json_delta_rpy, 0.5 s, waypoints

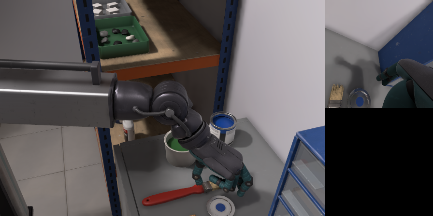R 324 772 81, 5 -2 -100, 53 85 1, 74, tips 15 3 122, 24 92 122, 6 92 123, -9 32 78, -19 32 71. Camera 716 528 629, -76 22 -61, 29 96 0

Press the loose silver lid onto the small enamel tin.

{"arm": {"position": {"x": 6.4, "y": 5.9, "z": -51.0}, "thumb": {"thumb_x": 0.1, "thumb_y": -0.2, "thumb_z": 0.0}, "index": {"index_x": 0.0, "index_y": 0.1, "index_z": 0.6}, "middle": {"middle_x": 0.0, "middle_y": 0.2, "middle_z": 0.0}, "ring": {"ring_x": -0.1, "ring_y": -0.5, "ring_z": -1.0}, "little": {"little_x": 0.9, "little_y": 0.5, "little_z": 0.3}}}
